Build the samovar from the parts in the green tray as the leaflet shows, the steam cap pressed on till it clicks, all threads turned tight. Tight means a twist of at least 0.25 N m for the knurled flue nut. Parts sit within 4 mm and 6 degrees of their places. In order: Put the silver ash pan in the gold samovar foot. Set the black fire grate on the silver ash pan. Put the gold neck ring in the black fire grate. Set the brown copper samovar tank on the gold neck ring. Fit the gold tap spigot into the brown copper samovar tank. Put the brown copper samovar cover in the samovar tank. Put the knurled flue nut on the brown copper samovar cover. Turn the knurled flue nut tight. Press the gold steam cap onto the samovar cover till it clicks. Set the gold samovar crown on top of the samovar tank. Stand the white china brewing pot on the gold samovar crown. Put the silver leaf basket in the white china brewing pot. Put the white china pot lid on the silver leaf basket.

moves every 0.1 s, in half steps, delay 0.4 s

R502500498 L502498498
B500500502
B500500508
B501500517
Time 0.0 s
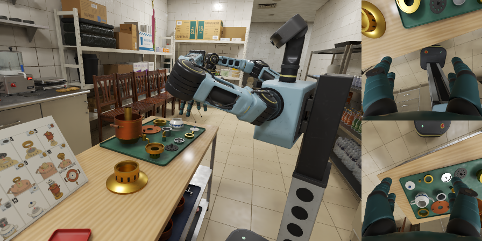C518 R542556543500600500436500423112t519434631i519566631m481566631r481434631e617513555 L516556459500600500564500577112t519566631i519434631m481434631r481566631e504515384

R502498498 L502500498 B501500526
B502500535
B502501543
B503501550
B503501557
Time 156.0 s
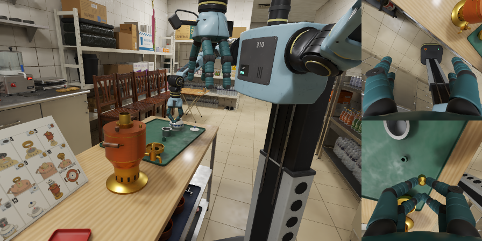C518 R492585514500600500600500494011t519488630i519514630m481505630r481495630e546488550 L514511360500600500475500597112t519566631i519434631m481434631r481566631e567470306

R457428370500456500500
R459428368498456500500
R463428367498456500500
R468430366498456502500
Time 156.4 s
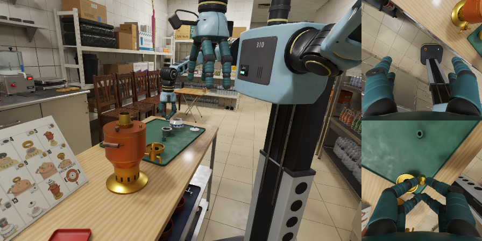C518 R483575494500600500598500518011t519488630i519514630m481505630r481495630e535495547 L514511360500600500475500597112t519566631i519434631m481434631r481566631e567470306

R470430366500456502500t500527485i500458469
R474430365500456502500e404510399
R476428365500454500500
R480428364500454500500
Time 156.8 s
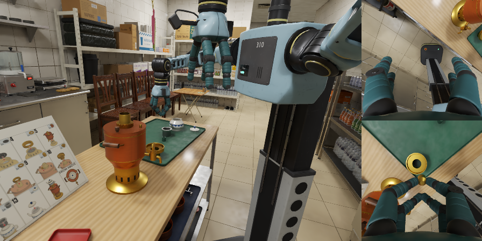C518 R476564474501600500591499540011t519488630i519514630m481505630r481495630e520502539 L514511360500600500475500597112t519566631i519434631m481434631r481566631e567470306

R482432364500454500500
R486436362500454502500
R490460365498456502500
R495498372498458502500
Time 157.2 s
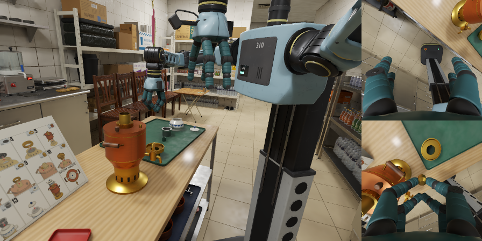C518 R471553453501600500579499561011t519488630i519514630m481505630r481495630e505505524 L514511360500600500475500597112t519566631i519434631m481434631r481566631e567470306

R498534391498464502500
R500558417498472502500
R500562447498482502500
R500552474
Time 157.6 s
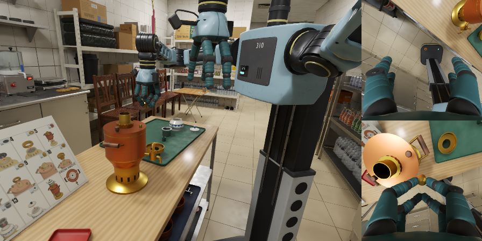C518 R468545432501600501562499578011t519488630i519514630m481505630r481495630e494503505 L515511360500600500475500597112t519566631i519434631m481434631r481566631e567470306

R501536492
R502520500
R501510504500500502500
hold
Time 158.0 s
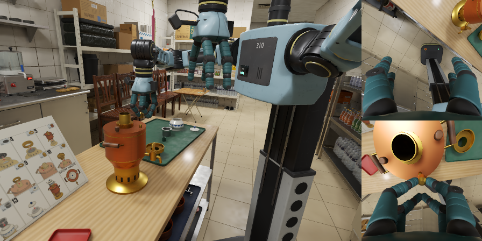C518 R468552419501600501550499587011t519488630i519514630m481505630r481495630e492505492 L515511360500600500475500597112t519566631i519434631m481434631r481566631e567470306

hold
hold
hold
R504498503
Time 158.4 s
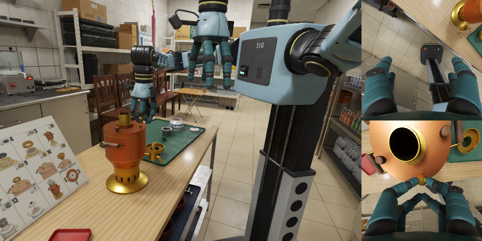C518 R468556418500600500549500587011t519488630i519514630m481505630r481495630e492507491 L515511360500600500475500597112t519566631i519434631m481434631r481566631e567470306

hold
R504504501
R502512500502500498500
R502520500
R502522500
R502522502
R502516502t499526485i501458467
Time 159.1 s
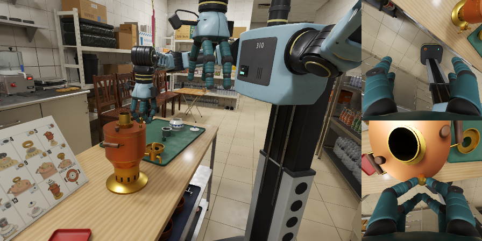C518 R468556418500600500549500587011t519488630i519514630m481505630r481495630e492507491 L515511360500600500475500597112t519566631i519434631m481434631r481566631e567470306

R502510502
hold
hold
R504506503
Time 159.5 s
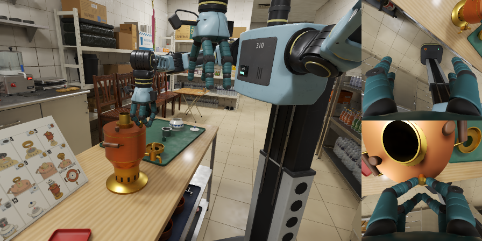C518 R468560418501600501549498587011t519488630i519514630m481505630r481495630e492508490 L515511360500600500475500597112t519566631i519434631m481434631r481566631e567470306

R504512503
R504514503
R502514502500500500500
R502514500
Rt501527485i500459469
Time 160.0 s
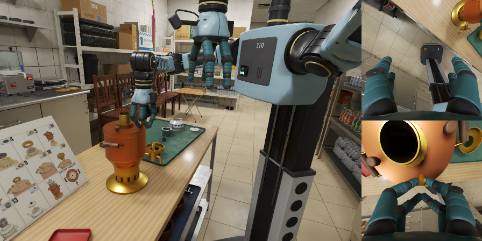C518 R468560418501600501549498587011t518487630i519514630m481505630r481495630e492509490 L515511360500600500475500597112t519566631i519434631m481434631r481566631e567470306

hold
hold
R502504502
R502498502
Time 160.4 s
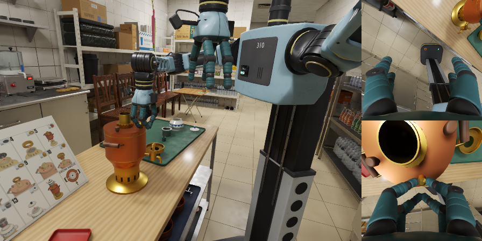C518 R468561418500600501549499587011t518487630i519514630m481505630r481495630e492509490 L515511360500600500475500597112t519566631i519434631m481434631r481566631e567470306

R502496502
R502494502
hold
hold
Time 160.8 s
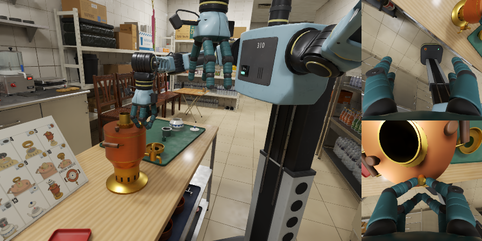C518 R468561418500600502549499587011t519487630i519514630m481505630r481495630e492509490 L515511360500600500475500597112t519566631i519434631m481434631r481566631e567470306

hold
Rt500514494i500476488m500479487r500521487
Rt499500500i500500499m500499500r500499500
Rt500498500i500502500m500502500r500498500
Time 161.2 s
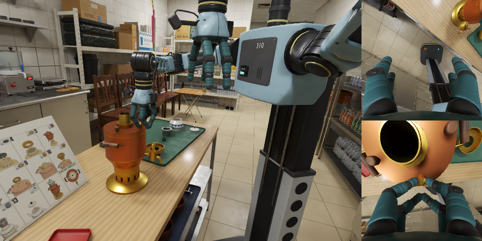C518 R468561418501600502549498587011t519487630i519514630m481505630r481495630e492509490 L514511360500600500475500597112t519566631i519434631m481434631r481566631e567470306

Rt500496500i500504500m500504500r500496500
Rt500491500i500509500m500515500r500486500
Rt500489500i500510500m500515500r500486500
Rt500495501i500505501r500488501
Ri500501500m500506500
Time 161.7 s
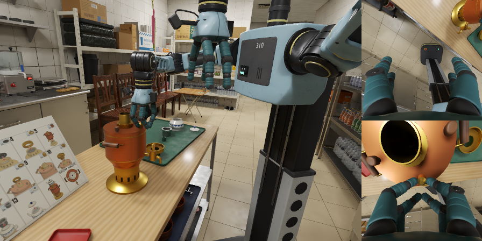C518 R468560418501600501549498587016t518484630i519516630m481507631r481493630e492509490 L515511360500600500475500597112t519566631i519434631m481434631r481566631e567470306

R502494502
R502486502t500501500i500499500r500498500
R504472503m500501500
R502460502
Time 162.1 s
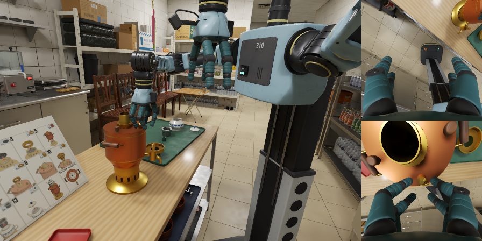C518 R468560418501600501549498587033t519475631i519525631m481521631r481479631e492509490 L515511360500600500475500597112t519566631i519434631m481434631r481566631e567470306

R502444512
R503426533
R505422561
R504428592
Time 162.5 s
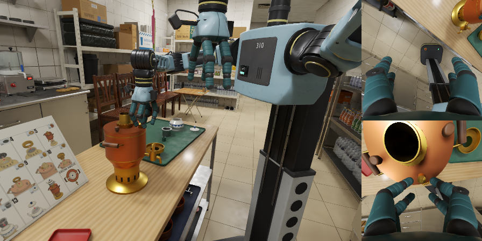C518 R468558418501600501549498587031t519477631i519524631m481522631r481477631e492508490 L515511360500600500475500597112t519566631i519434631m481434631r481566631e567470306

R505458614500500500500
R505494628
R506530632
R506552632
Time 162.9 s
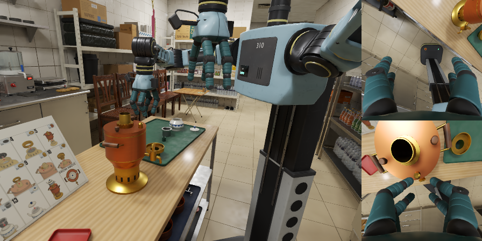C518 R468547423500600501549499587031t519477631i519523631m481523631r481477631e492504493 L515511360500600500475500597112t519566631i519434631m481434631r481566631e567470306

R506566632
R505574628500500500500
R506584620
R506596606
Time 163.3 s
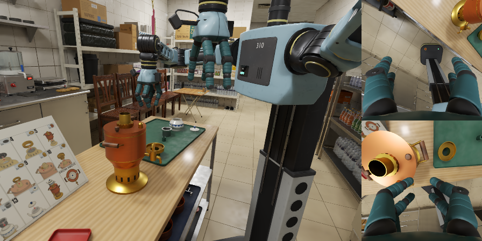C518 R469546442500600500549500587031t519477631i519523631m481523631r481477631e496503510 L515511360500600500475500597112t519566631i519434631m481434631r481566631e567470306

R507608590
R505620574
R504628557
R503632547
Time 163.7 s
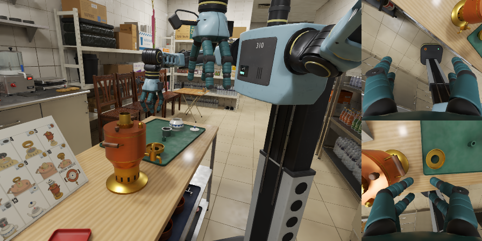C518 R469558461500600500549500587031t519477631i519523631m481523631r481477631e506505526 L515511360500600500475500597112t519566631i519434631m481434631r481566631e567470306

R504626539
R505612533
R504592527
R503570521
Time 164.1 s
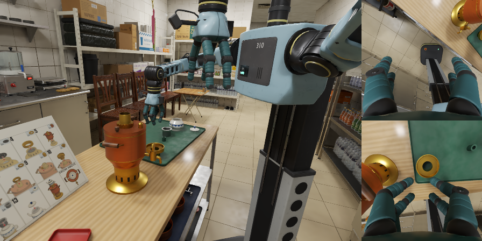C518 R470577472501600500549500587031t519477631i519523631m481523631r481477631e514507533 L515511360500600500475500597112t519566631i519434631m481434631r481566631e567470306

R502546514
R503526507
hold
hold
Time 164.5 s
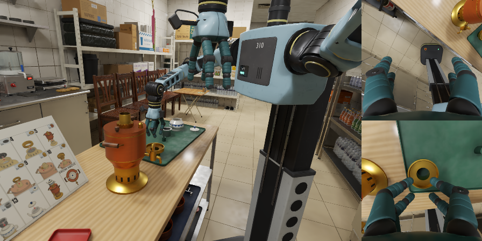C518 R470594477501600500549499587031t519477631i519523631m481523631r481477631e516512533 L515511360500600500475500597112t519566631i519434631m481434631r481566631e567470306

hold
hold
R502508498498500500500t500494500i500506500m500506500r500494500
R502516498t500482500i500518500m500518500r500482500
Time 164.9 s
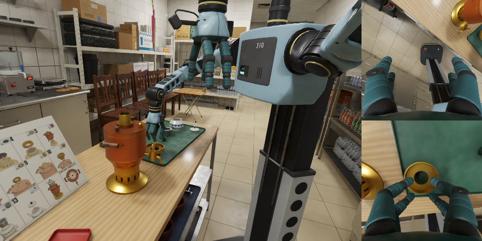C518 R470599479500600500549500587031t519477631i519523631m481523631r481477631e516514532 L515511360500600500475500597112t519566631i519434631m481434631r481566631e567470306

R502528498t500471500i500529500m500529500r500471500e493506491
R500534498t500467500i500534500m500535500r500465500
R500538500500500502500
R502540498t500488499i500515499r500485499
R502542500
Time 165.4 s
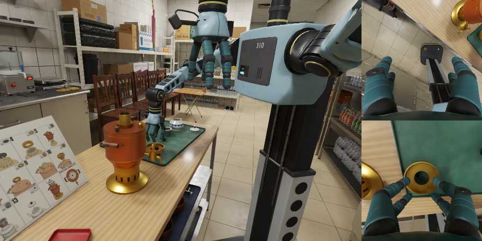C518 R470600478500600500549500587051t519466632i519533631m481532631r481467631e516514532 L515511360500600500475500597112t519566631i519434631m481434631r481566631e567470306

R502542500
R502536500
R502530500
R502518500
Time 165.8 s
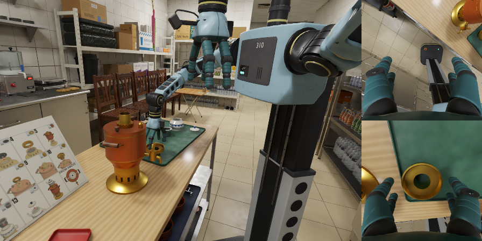C518 R470606478500600499549500587108t519438631i519562631m481562631r481438632e515516530 L514511360500600500475500597112t519566631i519434631m481434631r481566631e567470306

hold
hold
hold
hold
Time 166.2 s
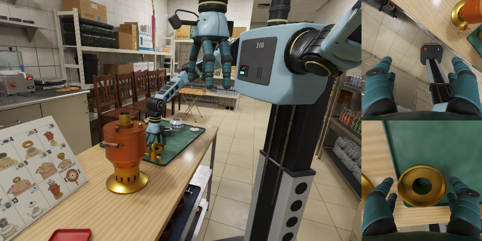C518 R470612478500600499549500587110t519437631i519563631m481563631r481437631e514518529 L515511360500600500475500597112t519566631i519434631m481434631r481566631e567470306

Rt500512500i500488500m500488500r500511500
hold
Rt500511500i500489500m500488500r500511500
Rt500501500i500497500m500496500r500503500
Rt500508501i500486502m500486502r500513502
Rt500518501i500472501m500472501r500527501
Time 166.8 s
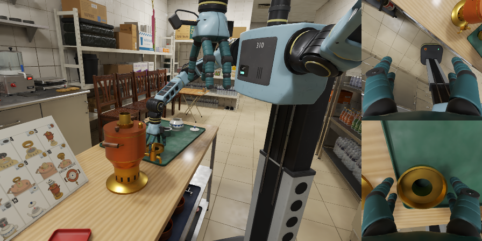C518 R470613478500600499549501587105t519440631i519561631m481561631r481439632e514519528 L515511360500600500475500597112t519566631i519434631m481434631r481566631e567470306

Rt500524500i500464498m500464498r500536498
hold
R502492500
R502482500
R502462498
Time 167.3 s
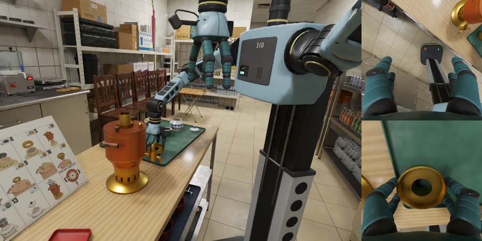C518 R470613478500600499549501587085t519450632i519551632m481550632r481449632e514519528 L515511360500600500475500597112t519566631i519434631m481434631r481566631e567470306

R501438496
R499410492
R498386490
R496366485
R496356483
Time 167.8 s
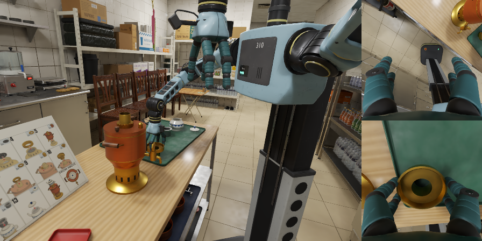C518 R470611478500600499549501587084t519450632i519551632m481550632r481449632e515518529 L514511360500600500475500597112t519566631i519434631m481434631r481566631e567470306

R496350483
R496348483
R495348479
R492350473
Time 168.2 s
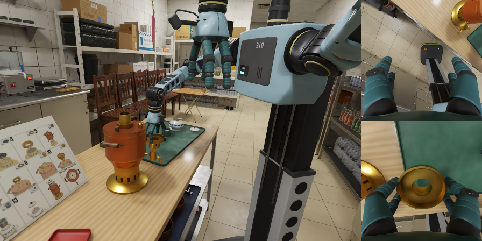C518 R469596477499600499549501587084t519450632i519551632m481550632r481449632e516513532 L515511360500600500475500597112t519566631i519434631m481434631r481566631e567470306

R488356460e465466477
R480366442e450472458
R473378423
R466390404
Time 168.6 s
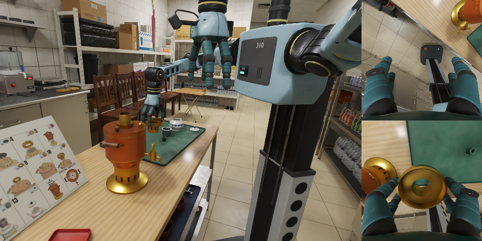C518 R468573474499600499549501587084t519450632i519551632m481550632r481449632e516506535 L515511360500600500475500597112t519566631i519434631m481434631r481566631e567470306

R464400391
R461406385
R461414381
R460424377e440460374
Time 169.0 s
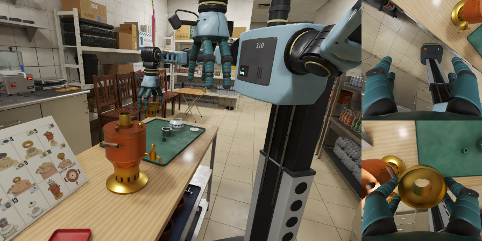C518 R465552467499600499549501587084t519450632i519551632m481550632r481449632e509502530 L515511360500600500475500597112t519566631i519434631m481434631r481566631e567470307

R458444374e450452373
R456468374
R460496387
R469522408
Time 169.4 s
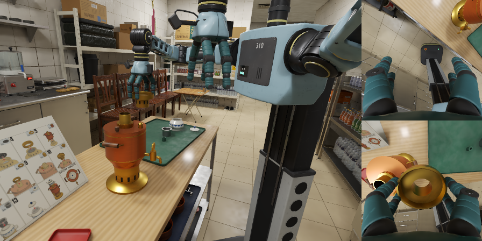C518 R459537450500600500549500587084t519450632i519551632m481550632r481449632e498499514 L514511360500600500475500597112t519566631i519434631m481434631r481566631e567470307

R479534436
R489536466
R496528487
hold
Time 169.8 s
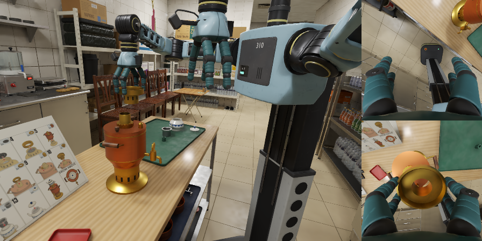C518 R452531431501600500549500587084t519450632i519551632m481550632r481449632e491493495 L515511360500600500475500597112t519566631i519434631m481434631r481566631e567470306

hold
hold
hold
hold
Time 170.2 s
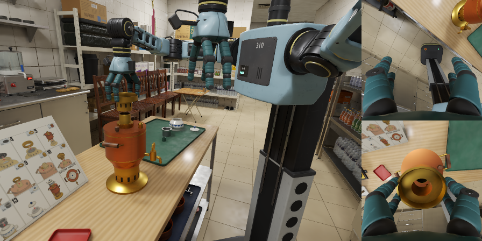C518 R449536422500600500549500587084t519450632i519551632m481550632r481449632e490494486 L515511360500600500475500597112t519566631i519434631m481434631r481566631e567470306

hold
hold
R503498505
hold
R503498505
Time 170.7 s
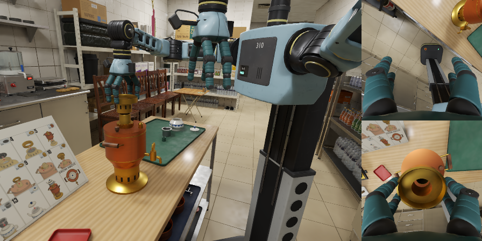C518 R448537422500600499549501587084t519450632i519551632m481550632r481449632e490494487 L515511360500600500475500597112t519566631i519434631m481434631r481566631e567470306

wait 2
R503508505
R503518505
R503532505
R504540503
R502544502
